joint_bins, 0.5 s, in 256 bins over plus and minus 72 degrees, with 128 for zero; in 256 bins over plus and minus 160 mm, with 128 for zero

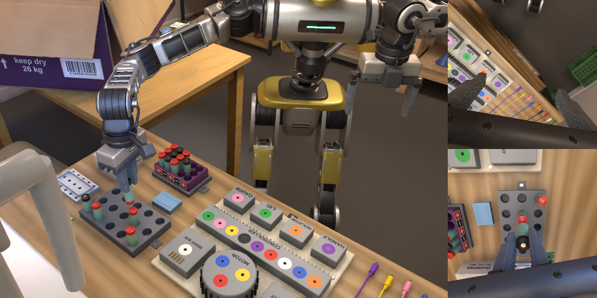R joints 62 56 -49 72 -110 101 -60, 499 -440 162, 1 -1 -100, 93 -37 1, 20. L joints 111 33 -89 105 111 -97 74, 392 99 322, 0 0 -100, 0 100 0, 110. Torso joints 419. Base. Camera 1165 -178 797, -79 -5 -62, -8 100 1

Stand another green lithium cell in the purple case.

106 157 133 191 147 121 140 32 128 128 128 128 128 128 128 255 128 128 128 128
